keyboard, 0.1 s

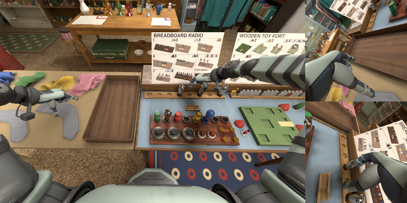R 245 466 428, 0 100 -1, -72 1 69, 52, tips 13 7 104, 20 72 105, 5 72 105, -8 34 55. L -370 422 281, 0 100 0, -52 0 -86, 61, tips 12 11 103, 13 -89 104, 5 -36 62, -9 -34 55. Base. Camera 1396, 1 80 59, 100 -1 0

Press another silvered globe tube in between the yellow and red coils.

R> a11 f2 w19 q3 x1
